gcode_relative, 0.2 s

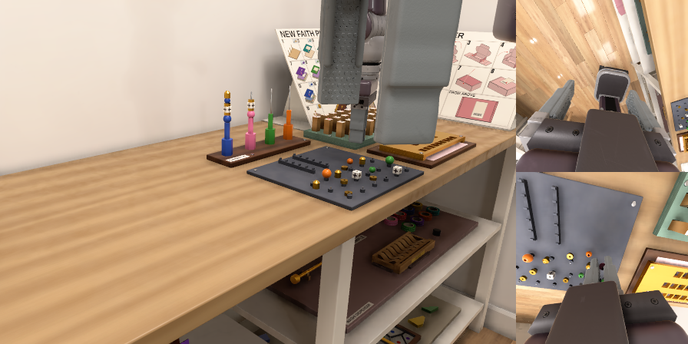R 217 -451 55, 0 0 -100, -52 -85 0, 11. L 469 197 254, 0 0 -100, 0 -100 0, 94. Base. Camera 576 457 303, -15 -93 -33, -99 15 3

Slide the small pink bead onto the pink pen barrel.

T1 G91 G1 X34.6 Y-10.5 Z20.0 A0.0 B0.0 C0.0 S9.2
